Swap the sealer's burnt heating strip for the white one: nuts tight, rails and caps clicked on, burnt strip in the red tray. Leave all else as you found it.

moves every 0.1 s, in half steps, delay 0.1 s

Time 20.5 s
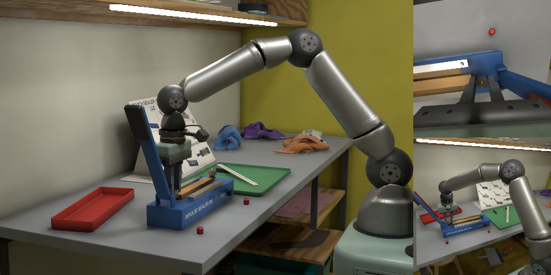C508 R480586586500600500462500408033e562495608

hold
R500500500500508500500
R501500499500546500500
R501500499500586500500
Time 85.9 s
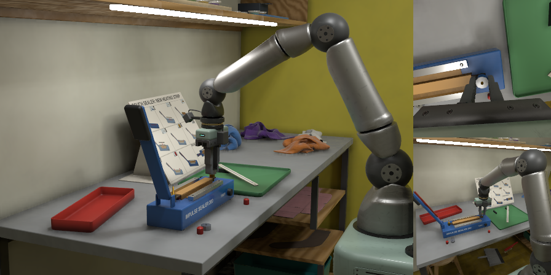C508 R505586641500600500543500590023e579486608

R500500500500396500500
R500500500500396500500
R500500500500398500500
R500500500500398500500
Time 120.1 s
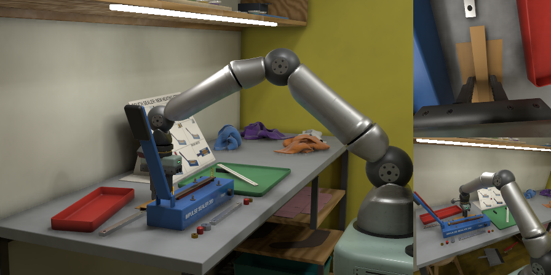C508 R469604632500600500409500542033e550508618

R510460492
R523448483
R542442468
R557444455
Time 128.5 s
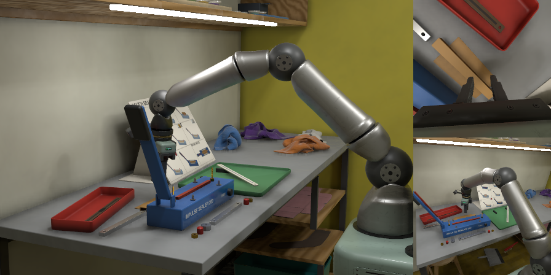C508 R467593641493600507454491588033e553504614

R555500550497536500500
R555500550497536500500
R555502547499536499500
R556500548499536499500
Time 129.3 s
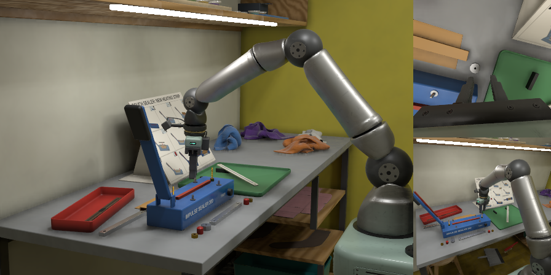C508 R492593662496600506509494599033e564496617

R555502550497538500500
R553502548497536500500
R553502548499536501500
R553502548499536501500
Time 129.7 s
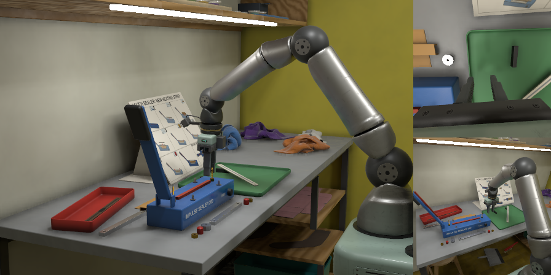C508 R505594673497600505537496593033e569493620

R556502548499536501500
R556500548499536501500
R555500550499536501500
R553502548499536501500
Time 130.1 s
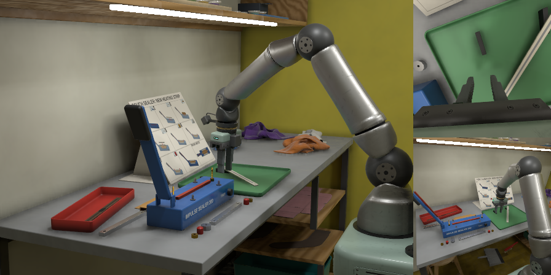C508 R517594684497600505562498579033e573492622

R553504548500538503500
R550502546500538503500
R542500538499536501500
R530502527500534500500
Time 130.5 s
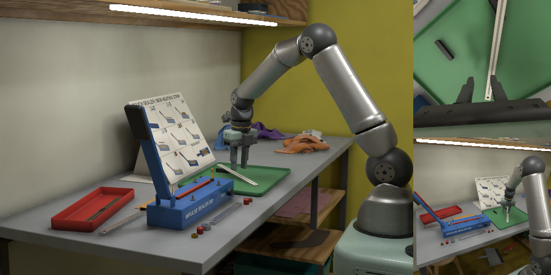C508 R529595694497600505582500558033e575491625

R516502515501524501500
R507500507501510501500
R503500503500504500500
hold
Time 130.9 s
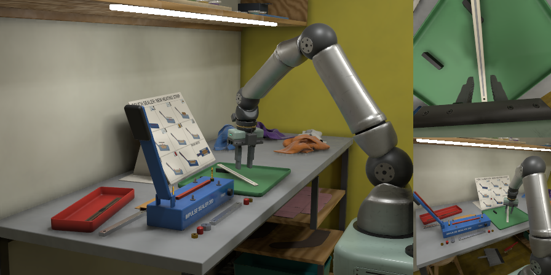C508 R532595697497600506589500545033e576491626

R500500500
hold
R500504500
R499522501501498501500
R499540501
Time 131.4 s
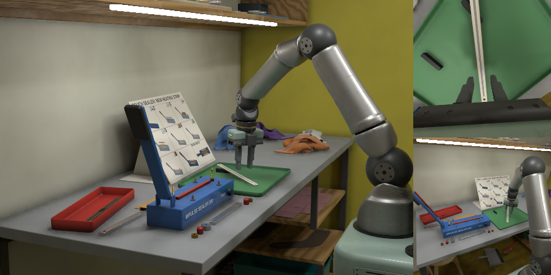C508 R532596697497600506590500545033e575492626

R499538499501500501500
R499526499
R500516500
R500510500
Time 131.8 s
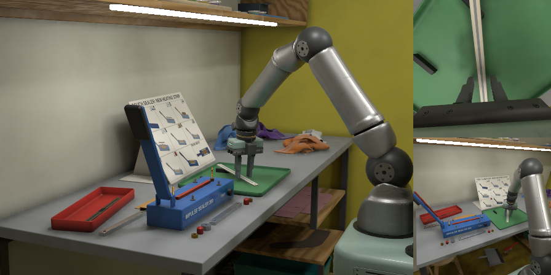C508 R532603697496600507589500545033e573494628

R500504500
hold
hold
R500500500500500500467
hold
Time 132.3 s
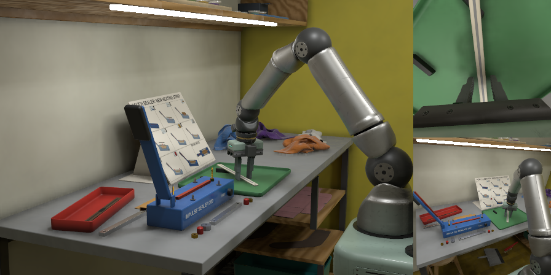C508 R532604697496600507589500545033e573494629

hold
hold
hold
hold
R500492500
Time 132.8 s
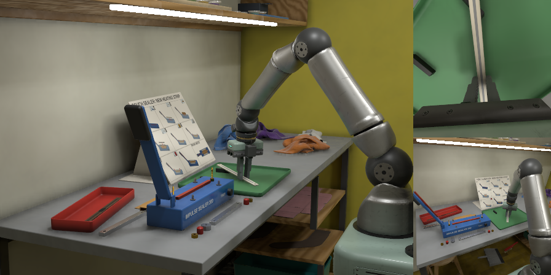C508 R532604697496600507589500545015e573494629

R500482500
R500472500
R500468500501498499500
R498470493500484500500
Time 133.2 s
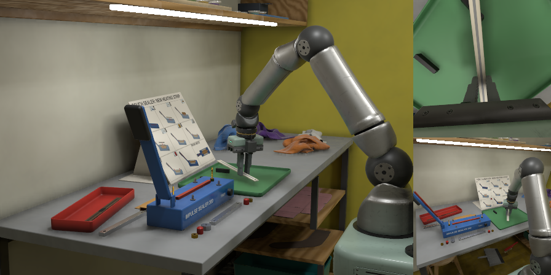C508 R532599697496600507589500545015e574493628

R492474485499470499500
R489476476499466499500
R483476465499466499500
R481476458499464499500
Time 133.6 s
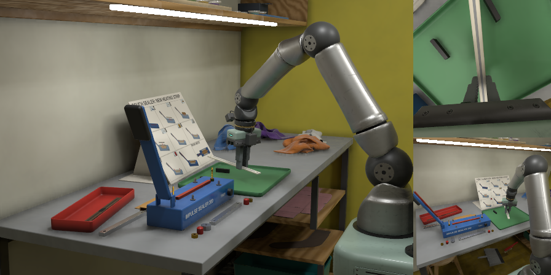C508 R530593693495600506577500563015e577490626

R478480456499464499500
R481482456500466500500
R479482454499464499500
R479484454499464499500
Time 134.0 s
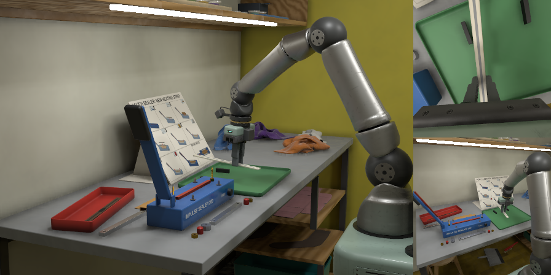C508 R525589683495600504557500582015e581487622

R479486454499464499500
R479486454500464500500
R478486456500466500500
R479488454499466499500
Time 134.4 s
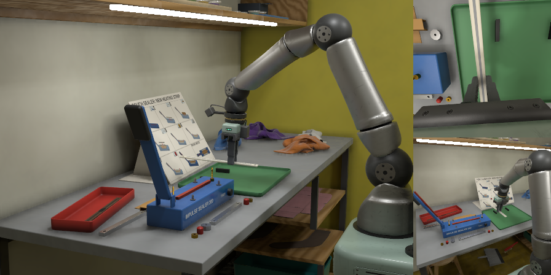C508 R520586673495600502532500595015e583485618

R479488454500464497500
R479488454500464497500
R479488454499466499500
R479490454500466500500
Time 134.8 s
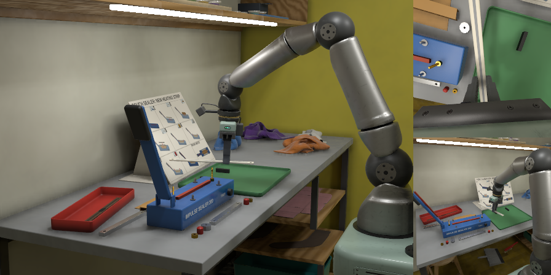C508 R516583663496600500505500600015e584484616

R479490454500464500500
R479490454500464500500
R478490453500464497500
R478490453500466497500
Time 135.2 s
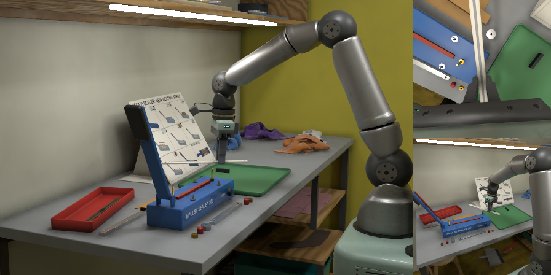C508 R511581653496600499477500597015e585484613

R479492454500466500500
R479494454500464500500
R479494454501464499500
R479494454501466499500
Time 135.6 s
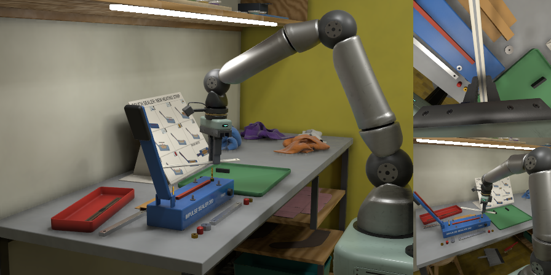C508 R506579642498600499451500587015e584484611

R479494454500464500500
R478496453500464500500
R479496454501466499500
R481498458501466499500
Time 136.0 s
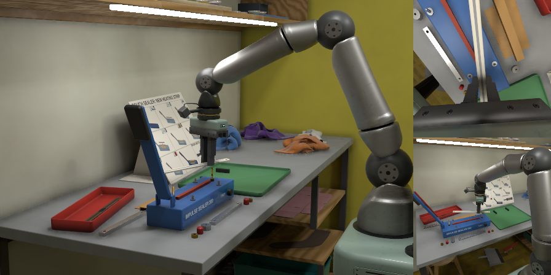C508 R501578632499600499429500571015e583484610

R483502465500464500500
R487506472500464500500
R492506482501468499500e491504492
R495506490500478500500
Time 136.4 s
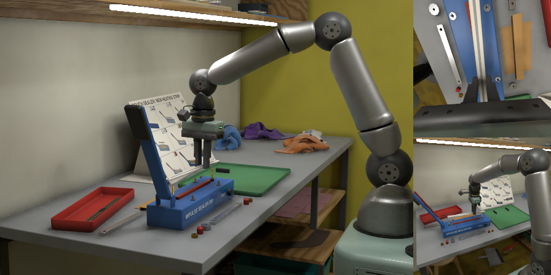C508 R498579625500600500413500549015e581485609

R498504496500488500500
hold
hold
R500506500
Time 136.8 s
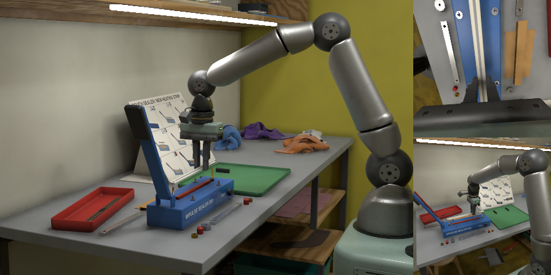C508 R498579624500600500409500542015e580485608

R500512500
R500514500
R500512500
R499510501
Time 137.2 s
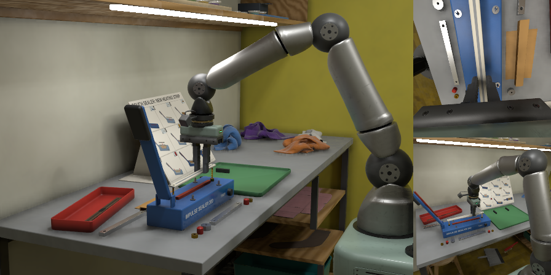C508 R498582624500600500409500542015e579486608

R500510500
R501516501
R500522500
R500528500
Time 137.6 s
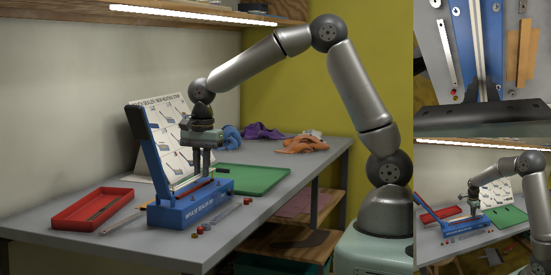C508 R498585624500600500409500542015e578486609

R500528500
R500520500
R500512500
R501508501
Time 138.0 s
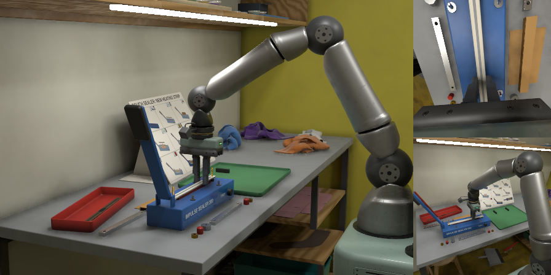C508 R498590624500600499409500542015e576487609

hold
hold
R500504500501500499518
hold
hold
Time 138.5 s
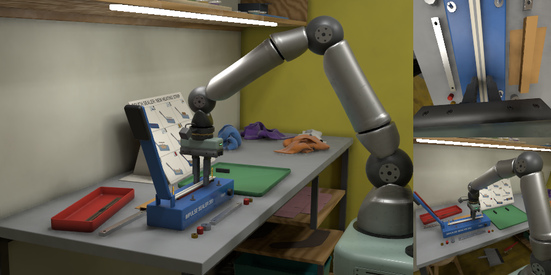C508 R498590624500600499409500542032e575487610

hold
hold
hold
R500494500
R500488500
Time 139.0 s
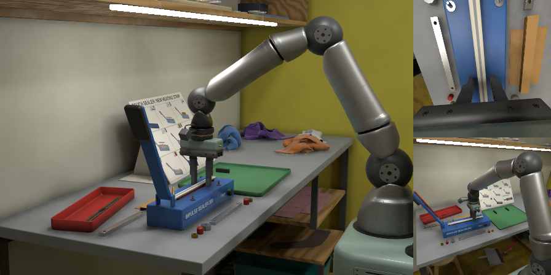C508 R498590624500600500409501542033e575488609

R500482500
R496478502
R478478507
R457484512
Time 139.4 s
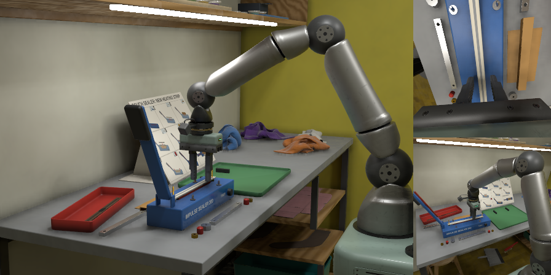C508 R497586624500600500409500542033e576487609

R436500517
R423516522
R418530523
R422536521
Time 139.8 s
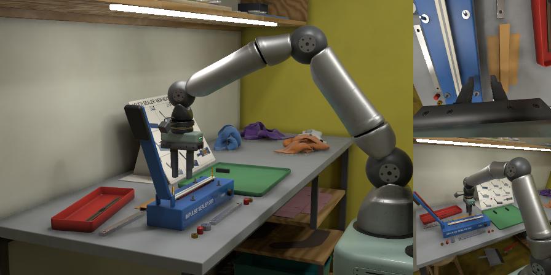C508 R482587629501600500409501542033e566493612

R437540516
R454538512
R476526505
R493512502
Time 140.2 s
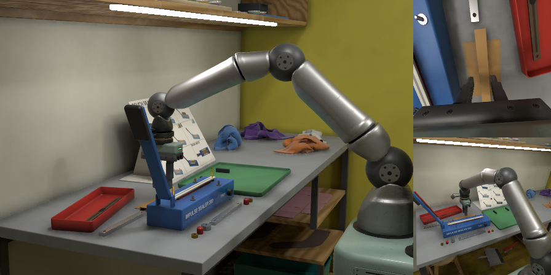C508 R469596632501600500409501542033e553505616

R500504500
hold
hold
hold
R500516500
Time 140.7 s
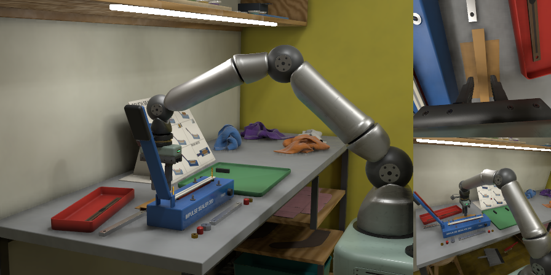C508 R469596632500600500409501542033e552506616

R500532500
R500536500
R500528500
R500520500
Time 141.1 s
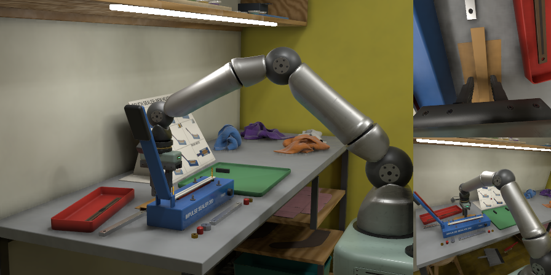C508 R469602632500600500409501542033e551507616

R500512500
hold
R500502500
R500500500500500500467
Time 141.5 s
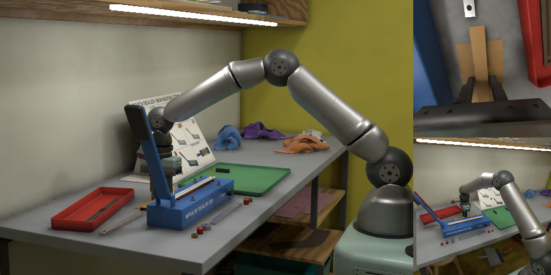C508 R469605632500600500409500542033e550508617

hold
hold
R500500500
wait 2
R500496500
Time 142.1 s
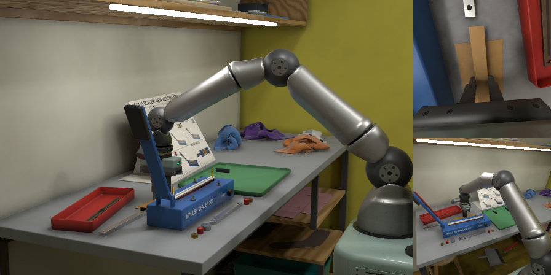C508 R469605632500600500409500542023e550508617

R500490500
R500484500
R500476500
R504456498
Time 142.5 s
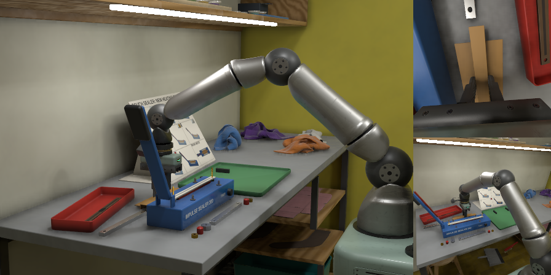C508 R469602632500600500409500542023e550508616

R510434492
R527420479
R546422464
R567444450
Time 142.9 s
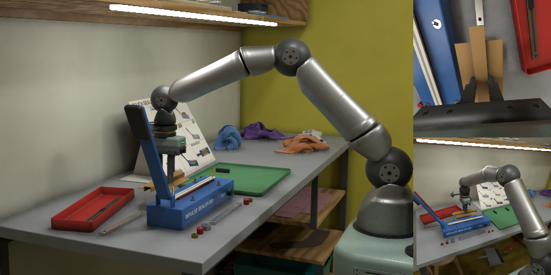C508 R474588629500600500409500542023e556501615

R578474441
R575496441
R563508452
R538510473
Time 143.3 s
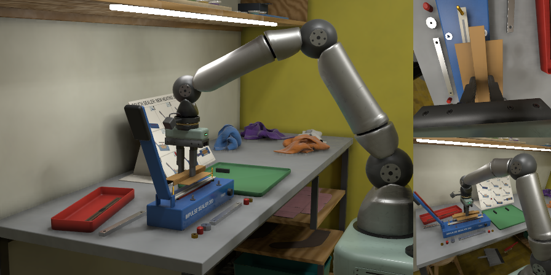C508 R489583616500600500409500542023e571490608

R516504488
hold
hold
R500500500
R500500500
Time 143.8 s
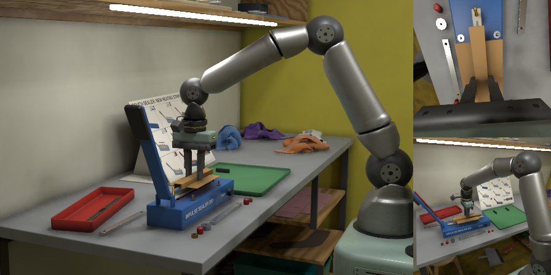C508 R493584614501600500409501542023e575487606

R500500500
R500506500
R500512500
R500512500
R500510500
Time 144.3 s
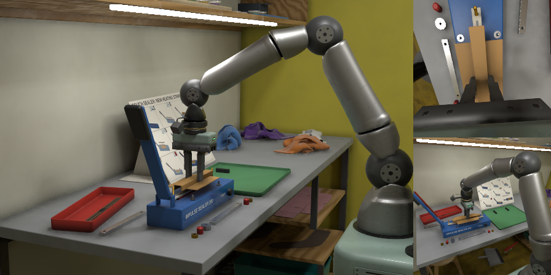C508 R493585614500600500409500542023e575488607

R500512500
R500512500
R500512500
R500514500
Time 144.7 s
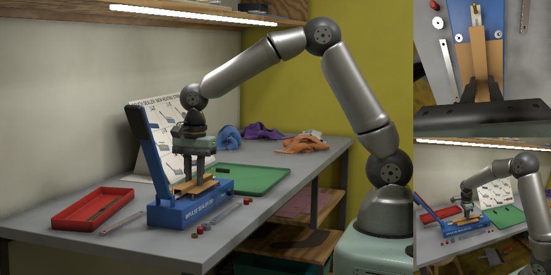C508 R493588614500600500409501542023e574488607

R500514500
R500510500
hold
hold
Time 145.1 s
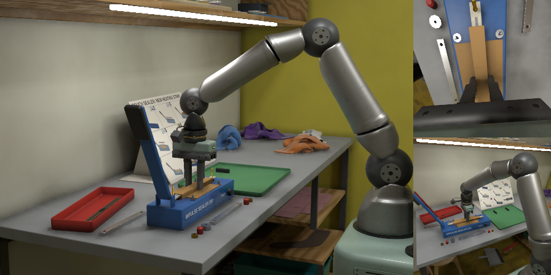C508 R493590614500600500409501542023e572489607

hold
R500500500500500500510
hold
hold
hold
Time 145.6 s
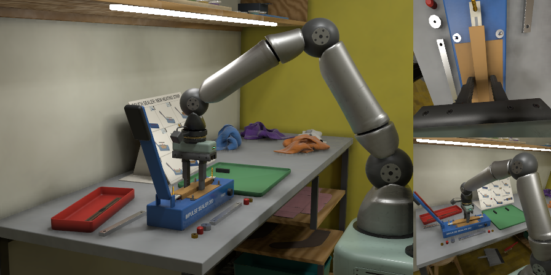C508 R493590614500600500409501542033e572489607

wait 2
R500496500
R500488500
R500480500
R496476496500500500491
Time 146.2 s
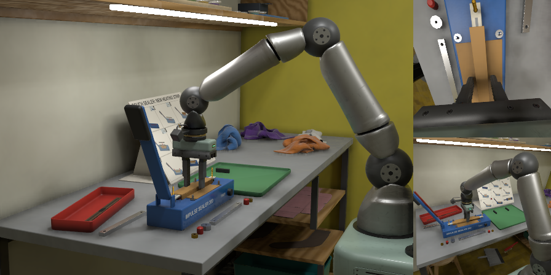C508 R493589614500600500409501542033e573489607

R475478483
R450482466
R428494451e445530480
R415504442
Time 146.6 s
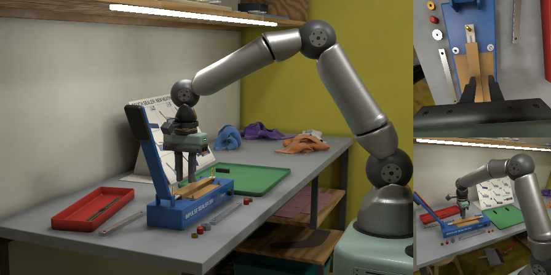C508 R485584608501600500409501542024e570490606

R409514439
R409520442
R412526442
R416534443
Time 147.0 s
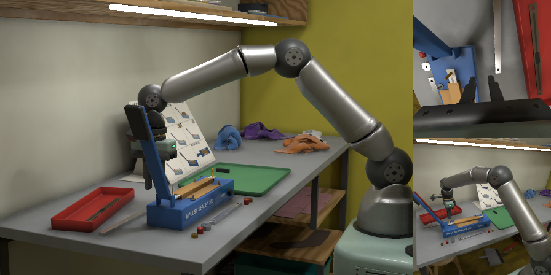C508 R465587595501600500409501542024e554502601

R428540451
R443544462
R468532479
R487518494
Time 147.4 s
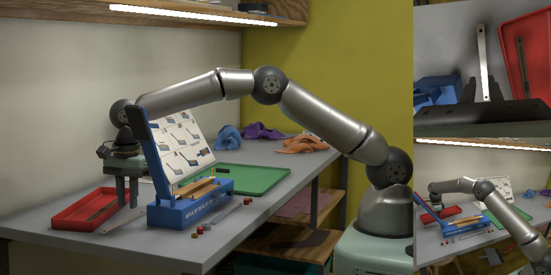C508 R451596585501600500409501542024e539518596

R497506500
hold
hold
hold
R500516500
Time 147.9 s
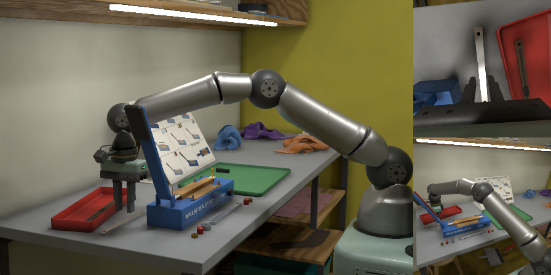C508 R450598585501600500409501542024e538521595

R500532500
R500534500
R500526500
R500518500
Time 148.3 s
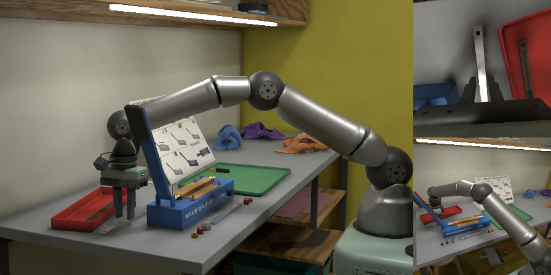C508 R450603585501600500409501542024e537522595

R500512500
hold
hold
R500500500500500500476
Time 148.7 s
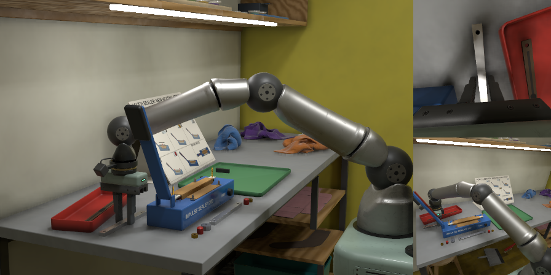C508 R450606585501600500409501542024e536523595

hold
hold
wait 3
R500494500
R500490500
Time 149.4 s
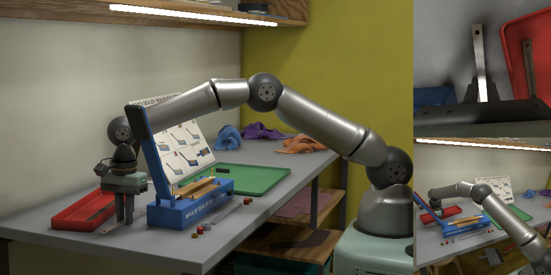C508 R450606585501600500409501542015e536523595

R500484500
R503478503
R518468516
R533460532
